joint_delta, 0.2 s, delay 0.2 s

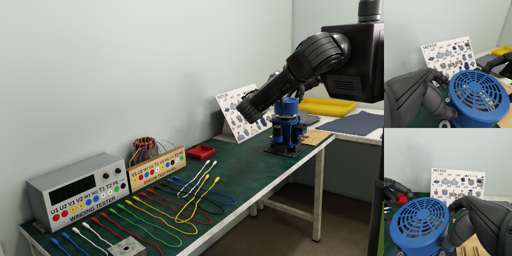R joints 40 66 -56 112 56 -38 66, 522 -212 256, 5 56 -82, 99 -10 -1, 55, tips 6 5 104, 18 76 105, 6 70 105, -8 35 50, -18 34 46. L joints 49 15 -67 100 20 -66 92, 526 -104 256, 4 -57 -82, -100 -9 2, 47, tips 5 -9 104, 19 -70 105, 5 -67 105, -8 -34 54, -18 -33 48. Torso joints 816. Base. Camera -525 1029 627, 82 -49 -29, -54 -84 -8

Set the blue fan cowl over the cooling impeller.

R480476489474477514498485t507506501i501493500m500500500r500500500l500500500 L473498493471482540500497t507498500i500503500m500500500r500500500l501500499 B500500500
